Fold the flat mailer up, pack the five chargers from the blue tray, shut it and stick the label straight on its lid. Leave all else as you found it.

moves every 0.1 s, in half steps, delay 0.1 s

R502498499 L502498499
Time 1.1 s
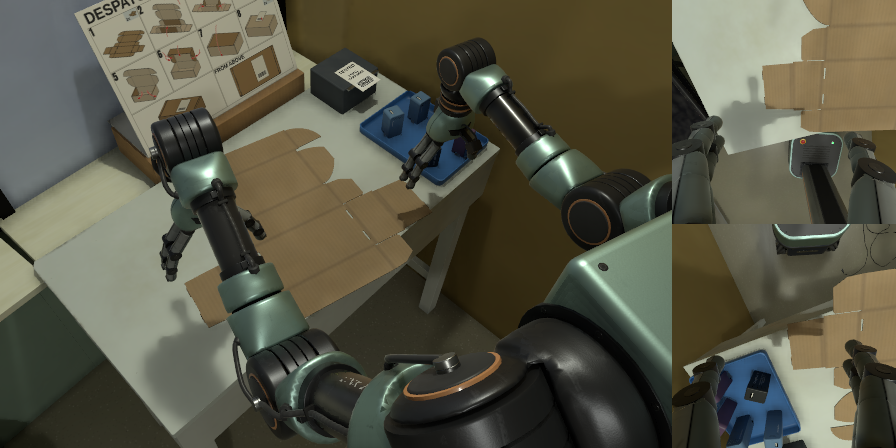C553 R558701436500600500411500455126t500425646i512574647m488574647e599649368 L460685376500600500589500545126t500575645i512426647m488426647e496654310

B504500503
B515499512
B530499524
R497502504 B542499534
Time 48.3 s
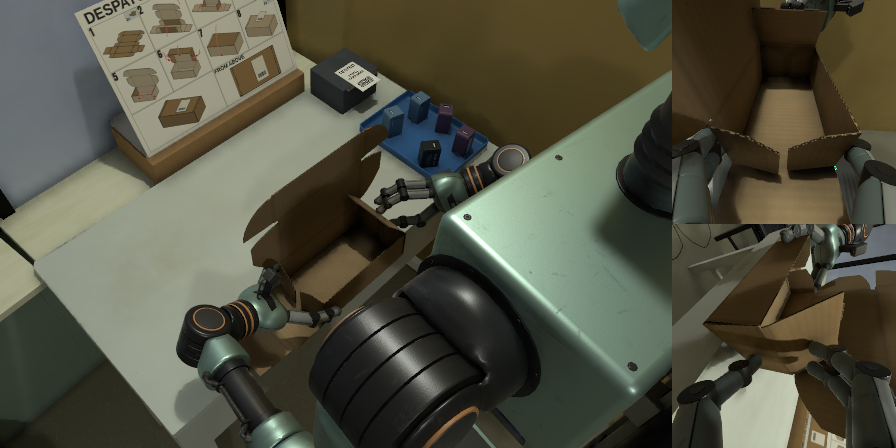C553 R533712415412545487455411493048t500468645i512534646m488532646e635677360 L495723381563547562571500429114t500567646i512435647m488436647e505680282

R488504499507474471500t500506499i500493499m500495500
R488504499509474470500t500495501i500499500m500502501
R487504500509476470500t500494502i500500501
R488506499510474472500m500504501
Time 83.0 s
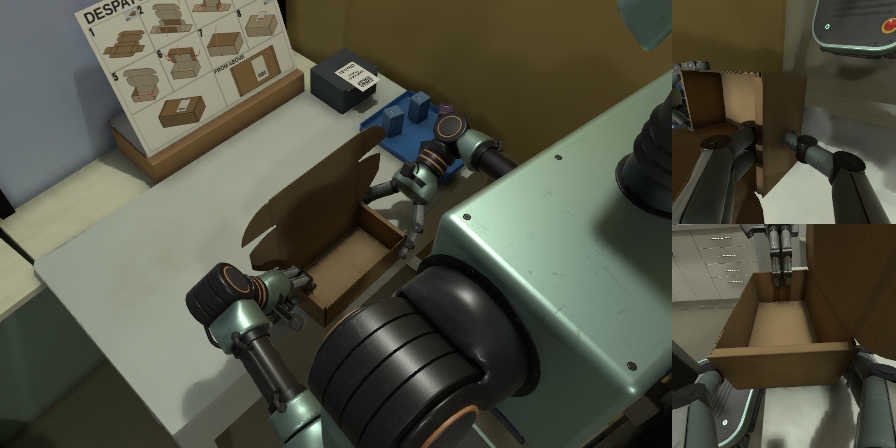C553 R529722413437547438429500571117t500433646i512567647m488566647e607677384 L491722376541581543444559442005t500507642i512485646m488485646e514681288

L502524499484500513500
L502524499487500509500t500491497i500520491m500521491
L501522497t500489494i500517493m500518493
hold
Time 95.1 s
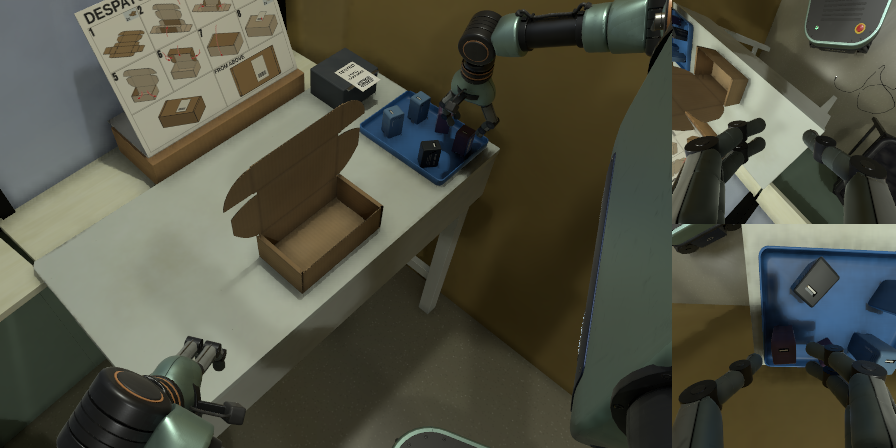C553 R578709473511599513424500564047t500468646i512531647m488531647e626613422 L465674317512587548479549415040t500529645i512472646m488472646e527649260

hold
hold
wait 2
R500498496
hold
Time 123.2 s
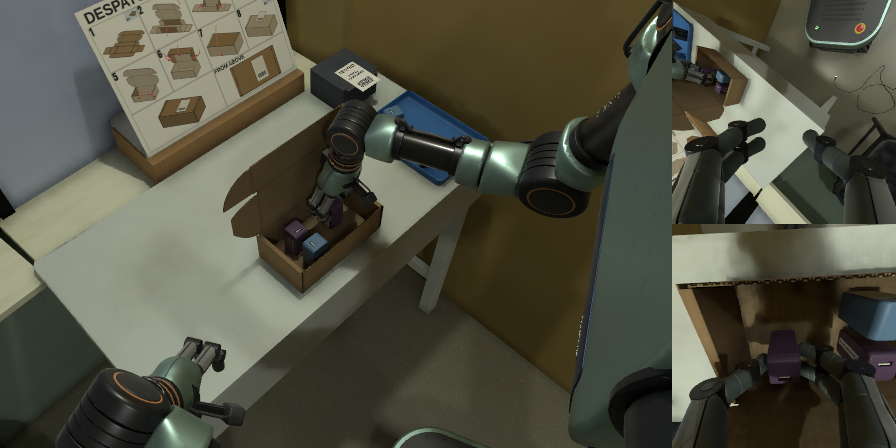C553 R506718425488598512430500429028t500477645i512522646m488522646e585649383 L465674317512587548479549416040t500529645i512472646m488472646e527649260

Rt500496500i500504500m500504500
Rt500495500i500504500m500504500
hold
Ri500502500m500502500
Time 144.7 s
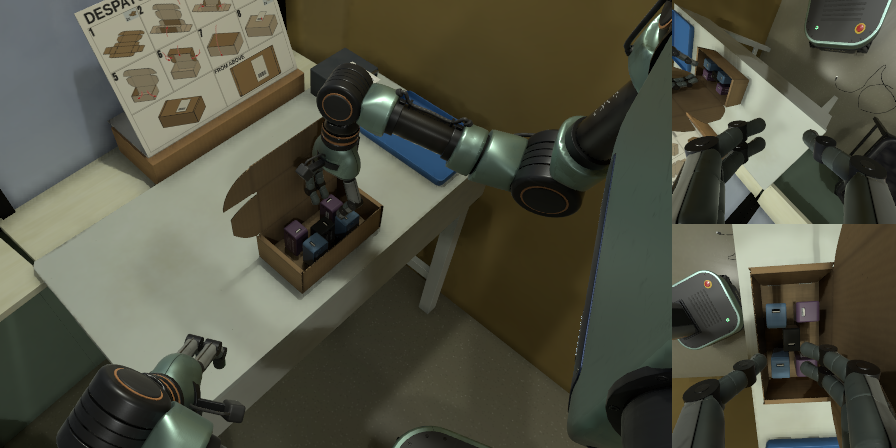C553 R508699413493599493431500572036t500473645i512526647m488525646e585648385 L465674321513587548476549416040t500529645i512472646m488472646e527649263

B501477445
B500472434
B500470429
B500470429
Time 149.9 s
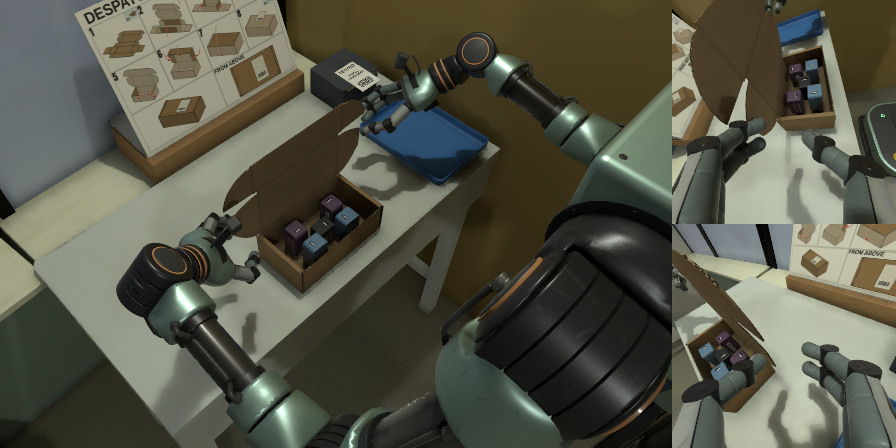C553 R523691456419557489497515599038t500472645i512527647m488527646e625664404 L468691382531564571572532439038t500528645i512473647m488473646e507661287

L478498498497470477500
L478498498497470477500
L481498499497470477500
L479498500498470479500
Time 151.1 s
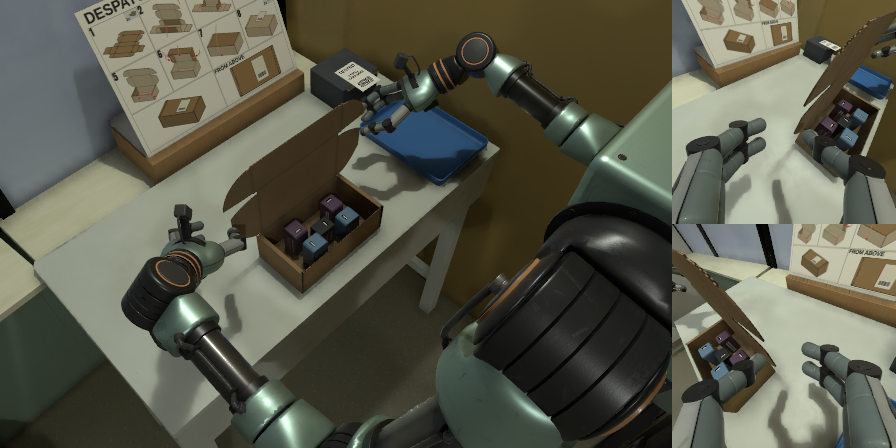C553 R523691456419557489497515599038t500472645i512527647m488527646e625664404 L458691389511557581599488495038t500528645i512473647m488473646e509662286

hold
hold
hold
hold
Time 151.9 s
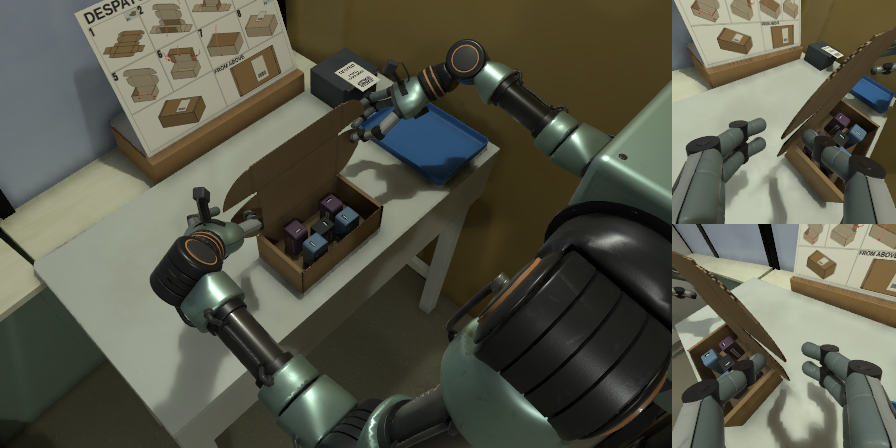C553 R514691448419557490498515599038t500472645i512527647m488527646e617666397 L467691399510557581599485499038t500528645i512473647m488473646e518665296

R464496462463526495500 L535496536495474464500
R487496484430550492500 L515496510490450430500
R501498497411564490500 L504498498489436411500
R504500498411562490500 L504500498489438411500
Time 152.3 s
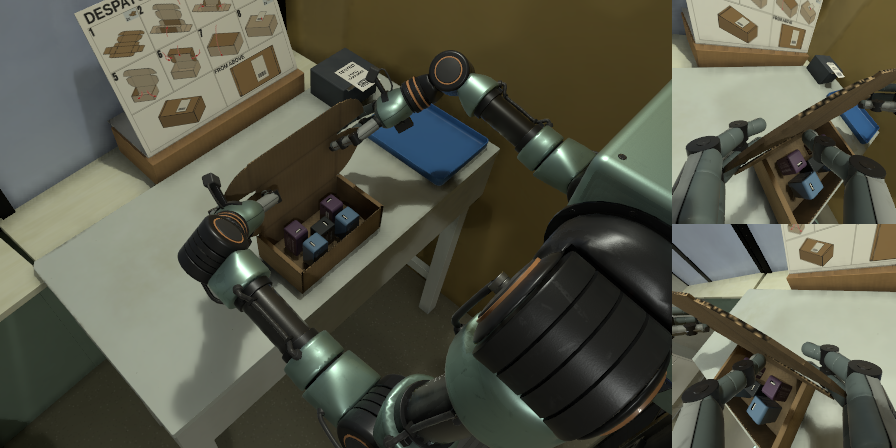C553 R509691443419558490522545586038t500472645i512527647m488527646e613666392 L471691404509558581586455522038t500528645i512473647m488473646e522666301

R508498489430548492500 L511498494492450429500m500501500
R512498480447536494500 L519498488493462447500
R513500482439544491500t500502500i500498500m500499500 L517498489493456440500t500500501
R506498490425554490500t500505499i500495499m500496499 L511498494492448425500
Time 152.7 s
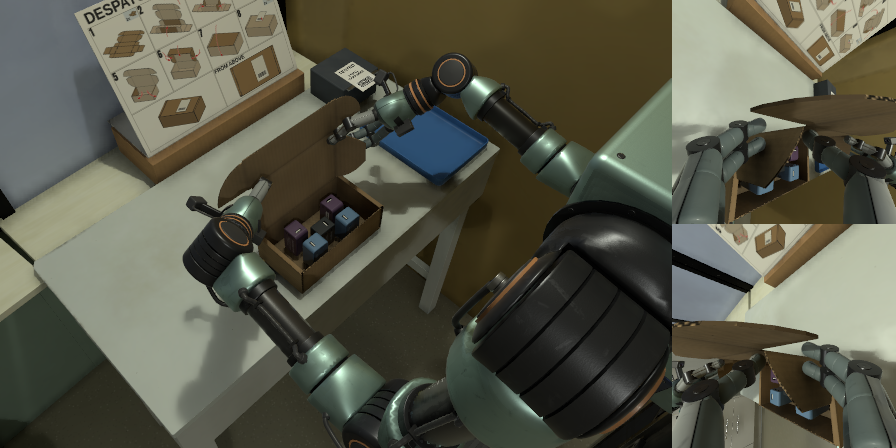C553 R511691441419558490551578537039t500472645i512527647m488528646e614667390 L474691403509558581537422551039t500529645i512473647m488472646e524667299

R500498487433548492500t500506499m500494499 L513498500493452431500t500499501
R496498480455532496500t500499500i500501500m500499500 L520498503495468455500t500499500m500502500
R500498482476516497500t500498501m500499501 L517498502497484477500
R503498494493504499500i500504501 L507498501499496494500
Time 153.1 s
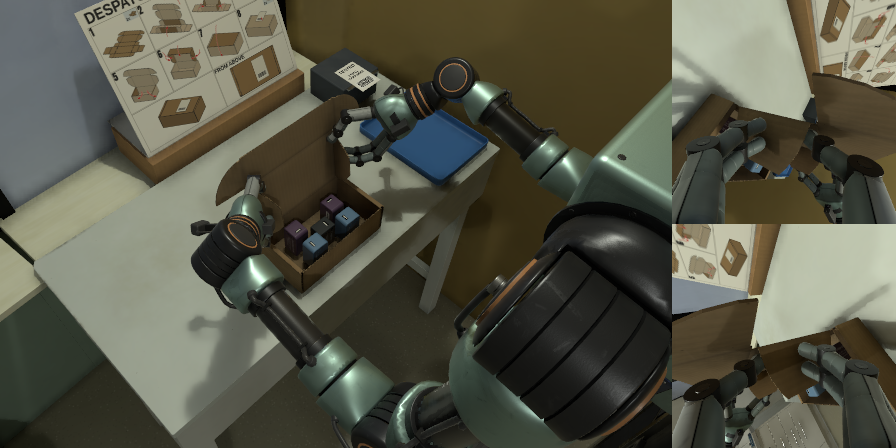C553 R511691438419558490558581495036t500473645i512524646m488527646e614667388 L476691403509557581495419558038t500528646i512473647m488472647e526667299

R503498510513492502500 L492498497502508512500m500502500
R501500520530480505500 L481500499504520529500
R501498515556460507500 L485500497507540555500
R501498506580444510500 L495498498510556579500
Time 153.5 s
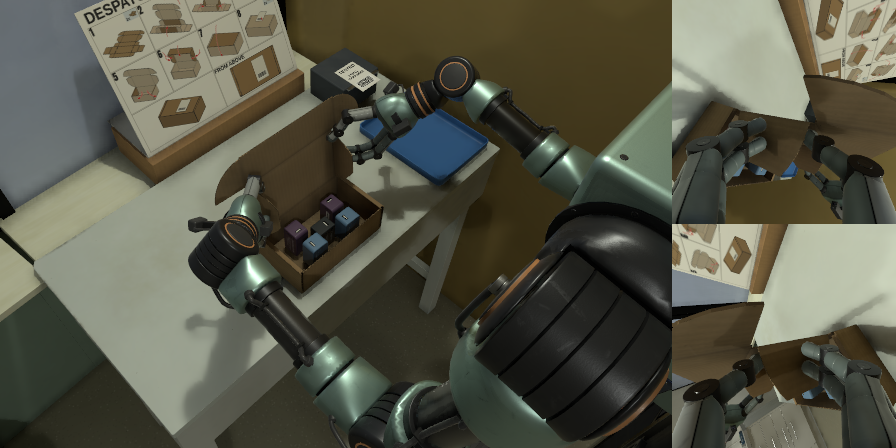C553 R511691440419558490555581519039t500471646i512527647m488527647e614667390 L474691403510558581519419555038t500528646i512473647m488473647e524667299

R502498499591436511500 L502496499512564591500
R503498501588438512500 L499496498511562589500
R501496515568450509500 L484498499508548571500m500499500
R498498530553462506500 L471498501507536553500
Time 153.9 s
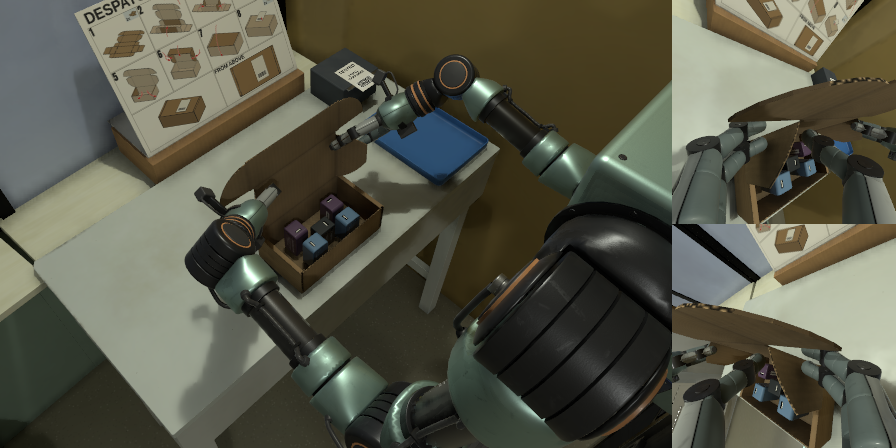C553 R511691442419557490528554580039t500471646i512527647m488527647e614667392 L473691403509558581580447529037t500528646i512473647m488474647e523667299

R497498524560458507500 L477498503508542559500
R498494510573450509500 L491494500509552572500
R504466498551464507500 L501466497505536552500
R504436495522484504500 L504436495503516523500
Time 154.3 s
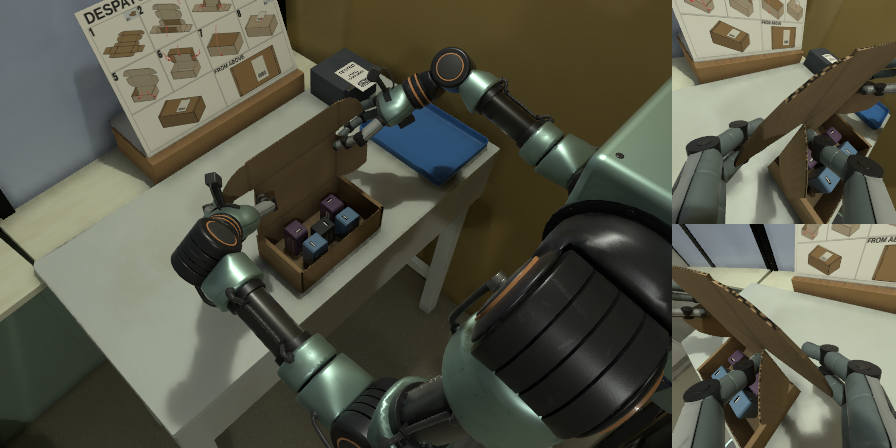C553 R511689445419558490499517599039t500471646i512527647m488527647e614666395 L469689403509558581599483500038t500528646i512473647m488473647e520666300

R504422495 L505422497
R503424496495504498500 L504426498499496494500
R502452499463526495500 L502454499494474463500
R500482500428550493500 L500480500492450429500
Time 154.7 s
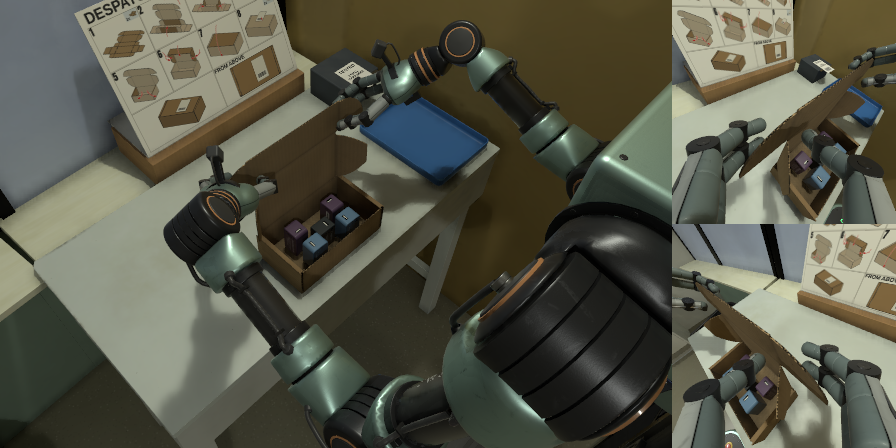C553 R511675444419558490506525597039t500471646i512527647m488527647e612665397 L470675403509558581597476506038t500528646i512473647m488473647e517665301

R502496499411562490500 L502496499489438411500
R503498496410562488500 L504498495489436411500
R507498487430550492500t500501500 L511498492492450429500
R512498480450536495500t500501499m500500499 L520500487495464448500
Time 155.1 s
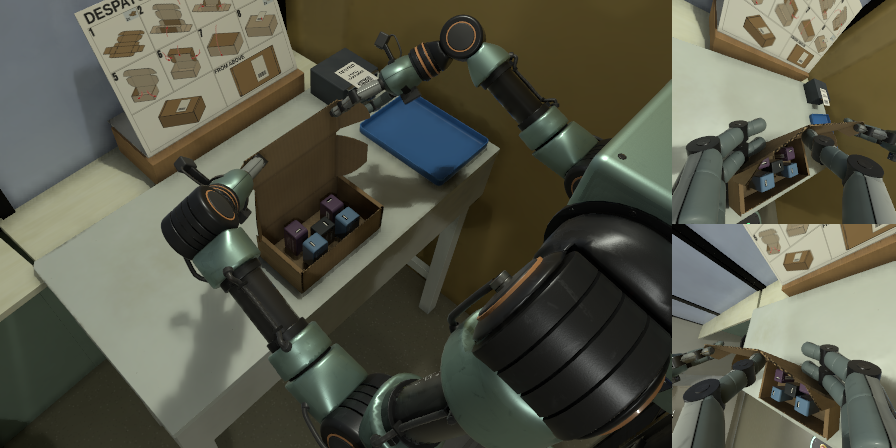C553 R511675444419558490542570558039t500471646i512527647m488527647e613665396 L470675402509558581558430543038t500528646i512473647m488473647e517665300

R511498483440544493500 L518500491493458440500
R504498491425554490500 L512498496490448426500
R497500486433548492500 L514498501491454432500
R495500478454532495500 L522498504495466453500m500501500
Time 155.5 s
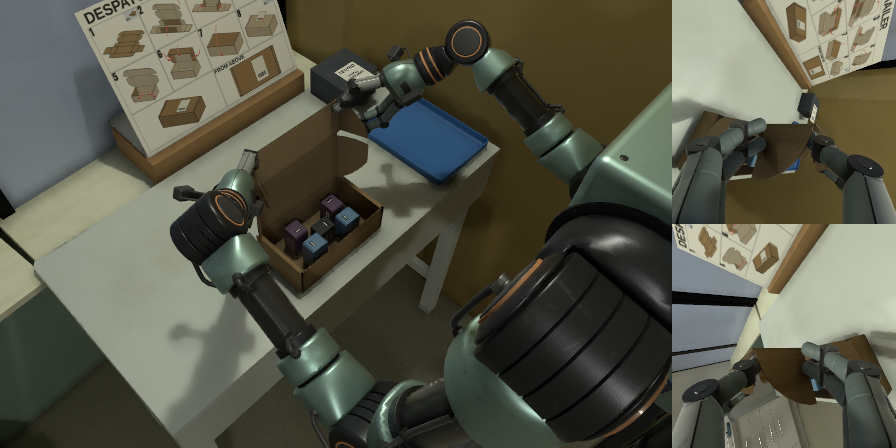C553 R513675441419558490557582512039t500472645i512527647m488528646e614666394 L473675401510558581512418557039t500528646i512473647m488472647e519666299

R499500480476516497500 L519498501497482477500t500499499
R503496492492504497500t500496500i500505500m500504500 L508496498499496494500t500503499i500496500m500497500
R510486511508490498500t500486500i500514500m500514500 L490486489497512508500t500513499i500487500m500488500
R518476525519476497500t500483500m500516500 L475476482496524518500t500517499i500487500m500484499
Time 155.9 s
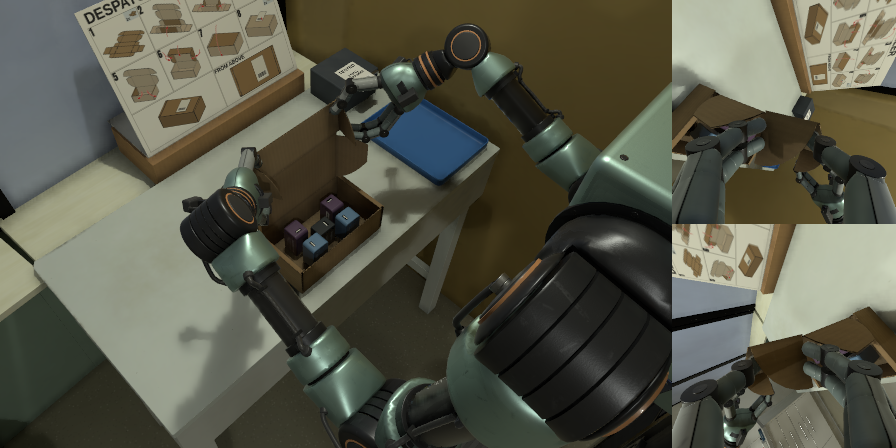C553 R512674439419558489559581495043t500469645i512529647m488530646e613667391 L476675401510558581495419559042t500530645i512471647m488470647e522666300

R515476533522470495500t500488500m500514499 L466474486496530522500t500512500m500485499
R504480538522468495500t500496500m500504500 L464482496495532521500t500504500i500495500m500490499
R492488540512468493500t500501500m500499500 L462488509493530513500t500499501m500498500
R483494541502470490500 L460492519490530503500m500503500
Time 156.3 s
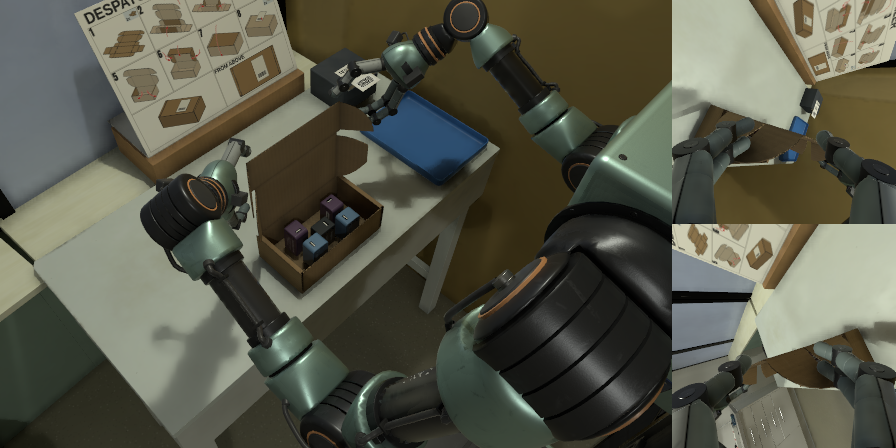C553 R514670447425563480560577521069t500456645i512540647m488543646e610661406 L467670400520563575521423560069t500543645i512460647m488454646e508661303

R476500540489474488500t500502500 L461500525487526489500t500499500m500505500
R474504536481478485500 L464504526485522481500
R484502522485486490500m500499500 L477504517490514485500
R496498505494496497500
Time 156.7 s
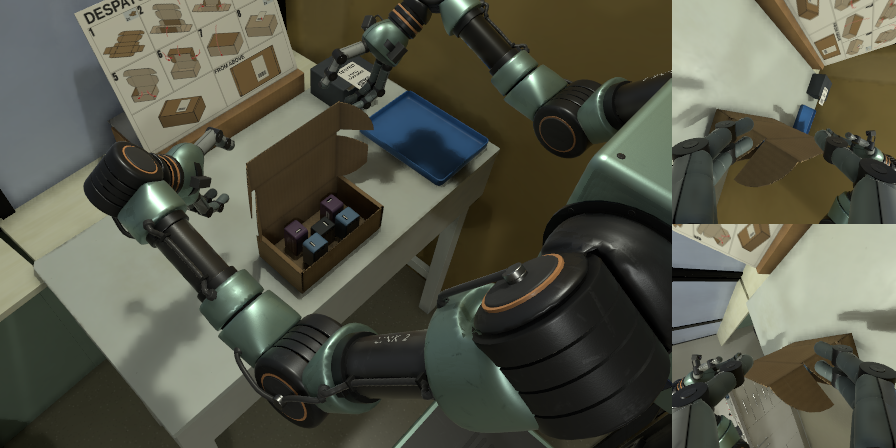C553 R509671454436567462563574524066t500458645i512541647m488542646e599651418 L460671405537566565523426563066t500542645i512459647m488458646e497651315

hold
hold
hold
hold
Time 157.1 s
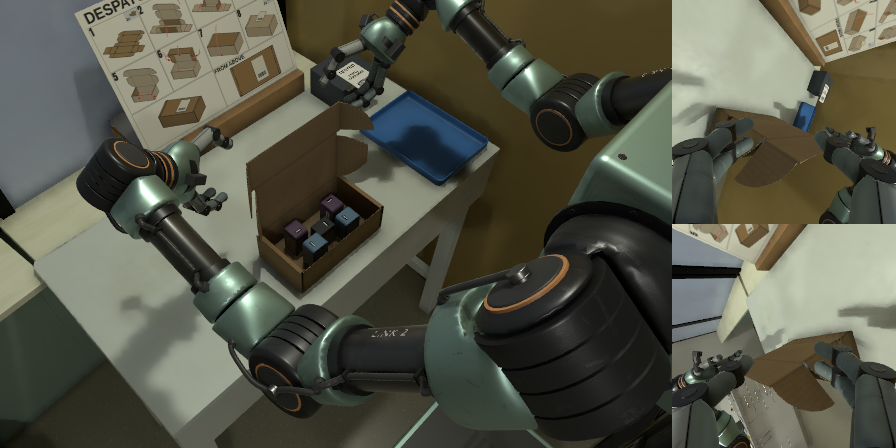C553 R509671453435566462563574523066t500458645i512541647m488541646e599651418 L461671404537566565523426563066t500542645i512459647m488458646e497651315

R499502503
L500500500
R502498499 L502498499
hold
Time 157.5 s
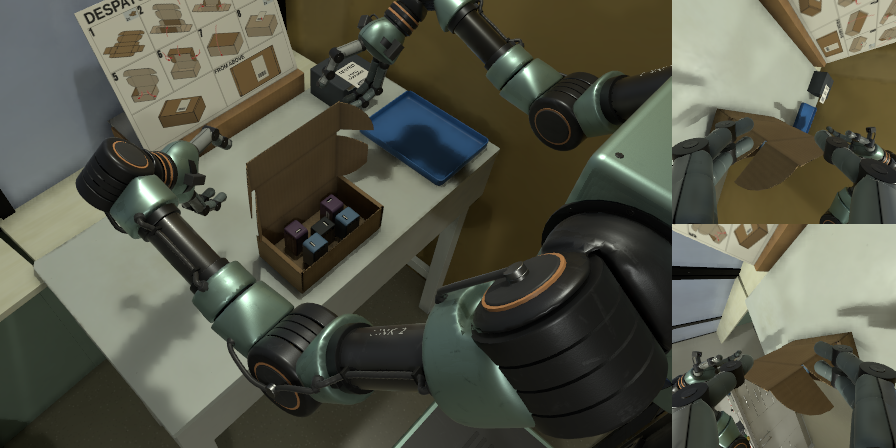C553 R509672454436566462563574523066t500458645i512541647m488541646e599651418 L460672405537567565523426563066t500542645i512459647m488458646e497651315

hold
hold
R501514493490494494500 L507514501494506489500
R500530487481488490500 L512530501488512481500
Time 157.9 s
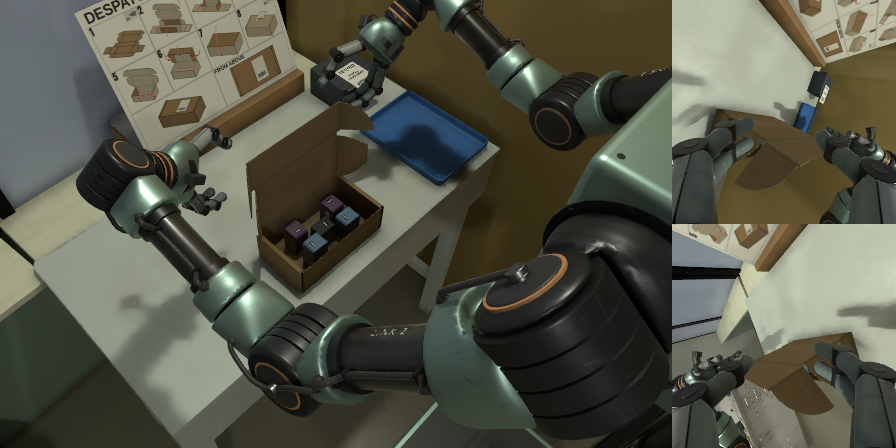C553 R509672454436566462563574523066t500458645i512541647m488541646e599651418 L460672405538566564523426563066t500542645i512459647m488459646e497651315

R497536486477484487500 L514536504485514476500
R497536486477484487500 L514536504485514476500
R499534485478486484500 L514534501486514478500
R501532481479488486500 L520530499487514480500
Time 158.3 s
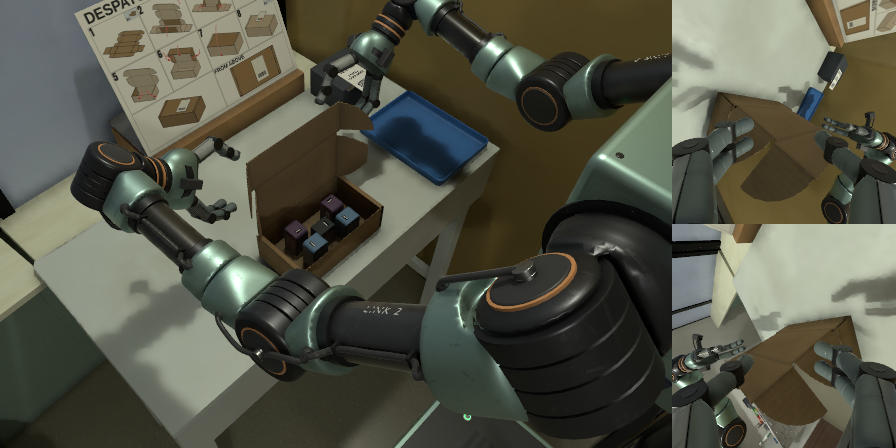C553 R508681450449564442569571517066t500458645i512541647m488541646e591642423 L464681406557564552516430569066t500542645i512459647m488459646e492642325

R498518467486492491500 L532518501491510487500
R497504456496496497500 L544504502
R501498450505500502500 L550498501502500504500
R505496450507500505500 L549496494506500508500
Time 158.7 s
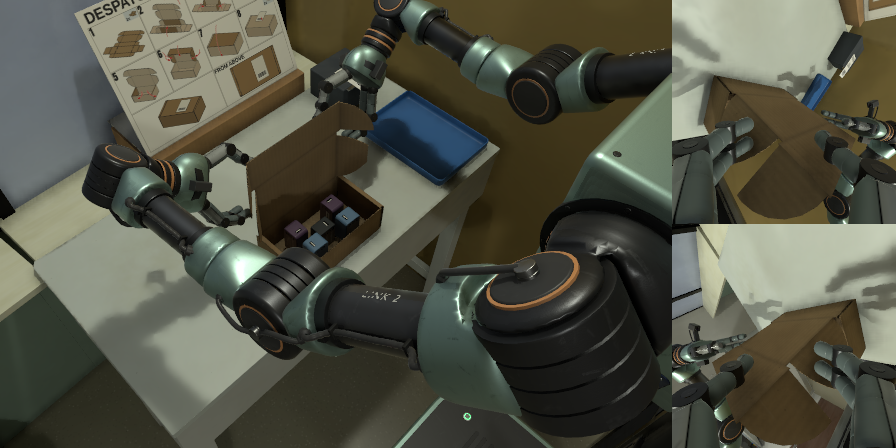C553 R508683443453563437570569516066t500458645i512541647m488541646e589644420 L471683406563562547516431571066t500542645i512459647m488458646e495644326

R509498452511500508500 L545498490508500511500
R512500458515500510500 L543500487510500515500m500501501
R522504461522500516500 L542502478516500521500
R530504459527500522500m500499500 L542504469521500527500
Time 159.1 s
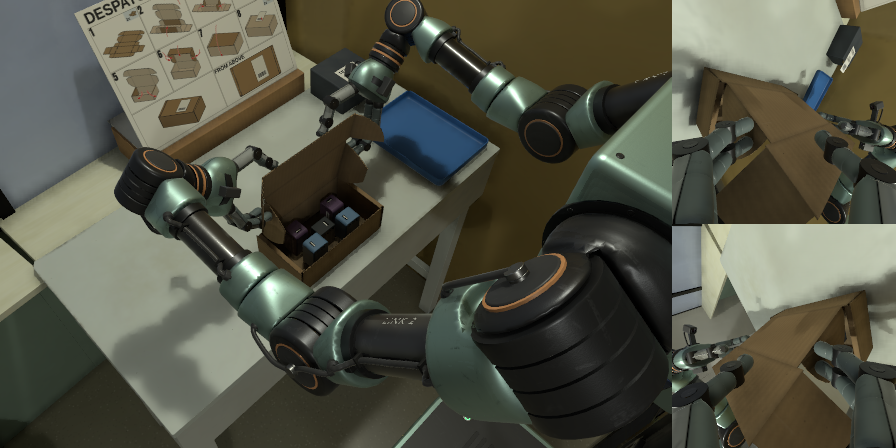C553 R510684434448565445565572524066t500458645i512541647m488542646e596654410 L480684404555566552524428565067t500542645i512459647m488458647e505655319

R537508458533500523500 L540508465523500531500
R534510462533500523500m500498500 L537510467524500533500m500502500
R530514466532500522500 L533514469524500533500
R526518468530500523500 L532518472523500531500
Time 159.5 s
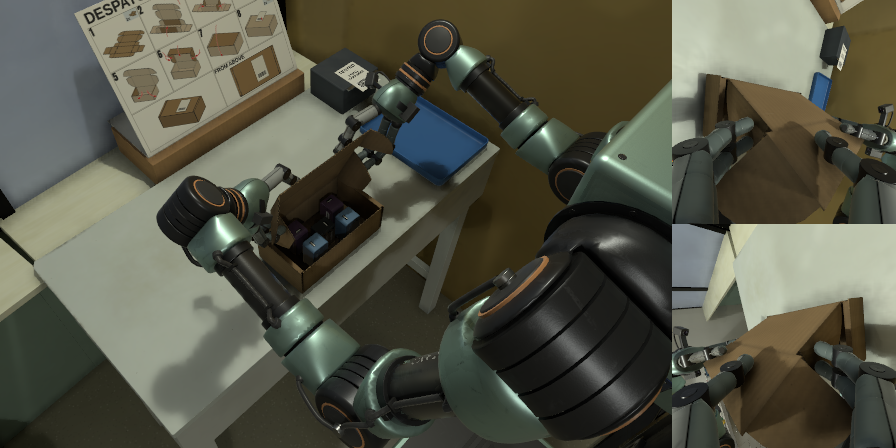C553 R517686427437567461553574542066t500458645i512541647m488542646e608665395 L487686397539567563542426553066t500542645i512459647m488458647e519665305

R526522468533498523500 L531522473523500531500
R526524468533500523500m500498501 L532524474523500531500
R524526469533500523500 L530526475524500533500
R524530472533500523500 L528528476524500533500
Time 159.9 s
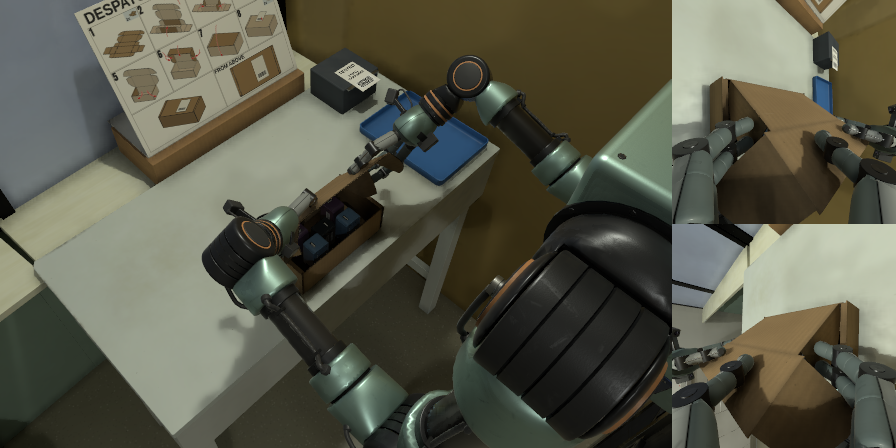C553 R522691421426563476541570559066t500458645i512541647m488542647e620669380 L493691392524563574558430541066t500542645i512459647m488458647e533669293

R523532474533500523500m500497500 L525532478524500533500
R523532479531500520500t500499501 L519532476520500530500m500503499
R534522505520496503500m500496500 L495520464504504520500
R547512529507494487500 L470508452488506507500
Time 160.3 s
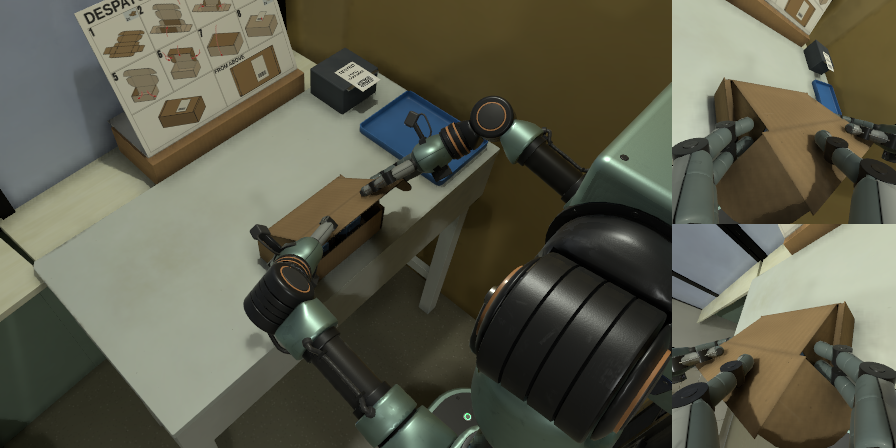C553 R527697419420558487532561572066t500457646i512541647m488540647e629670370 L495697387513558581572439533066t500543645i512459647m488460646e542669282

R545510533500494478500m500499500 L466508457477506499500m500500501
R534516518496494475500t500501500m500501500 L482518466473506496500m500499501
R523522497495494473500 L504522478473506496500m500498500
R517524484495494473500t500502499m500502499 L516522483475506495500m500499500
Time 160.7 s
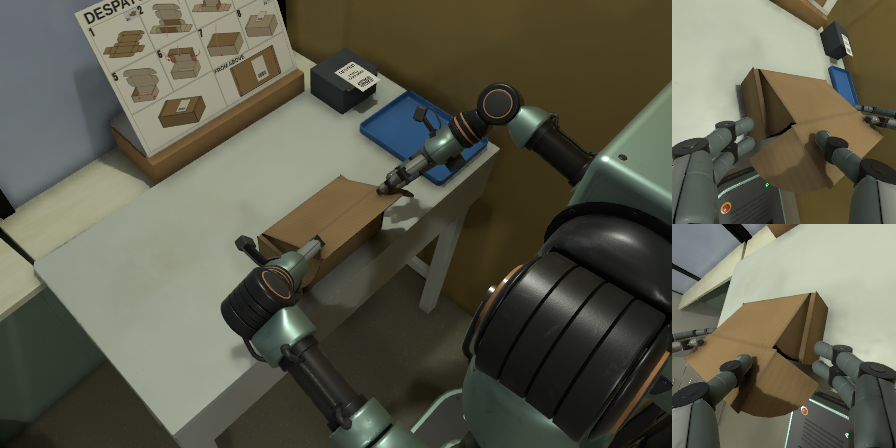C553 R535701423431571482539556573066t500457646i512541647m488540647e631670378 L491701379517571569573444539066t500543645i512459647m488460647e534669281

R509514486496496484500 L516514492484504495500
R505504493
Rt500501500
hold
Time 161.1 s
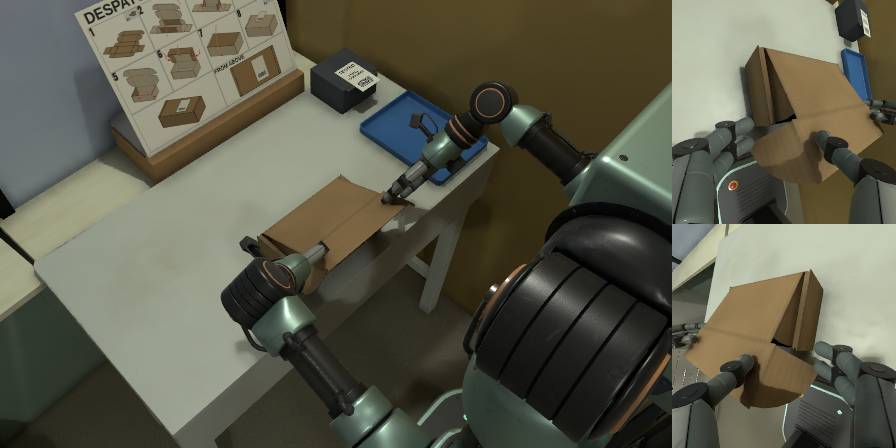C553 R536703421437575480542555573065t500458645i512541647m488541646e629670377 L493703378520575563572445542066t500543645i512459647m488459647e535669284

hold
hold
hold
R503498496 L504496498
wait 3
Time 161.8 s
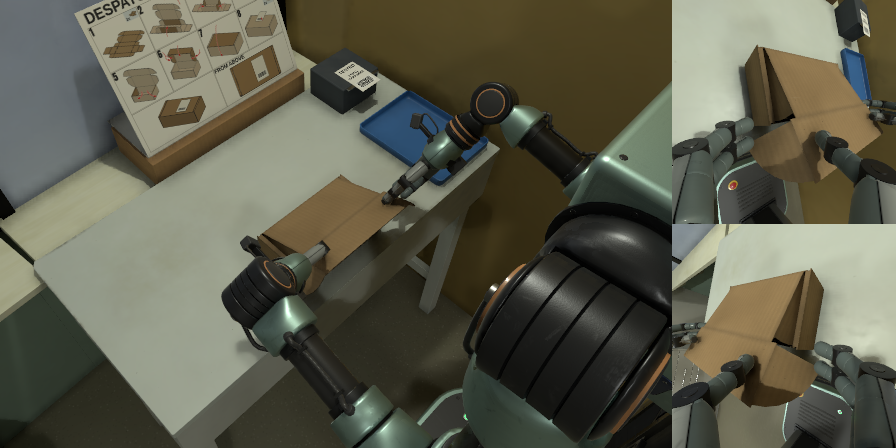C553 R536703421437575480542555573065t500459645i512541647m488541646e629670377 L493703378520575563572445542066t500543645i512459647m488459647e535669284

R506526495497500495500t500499500 L505528493496502497500
R509554491494500492500 L510556488493502495500
R511570490494500492500 L510570488495502494500
R508564494495500496500 L507566492495500496500
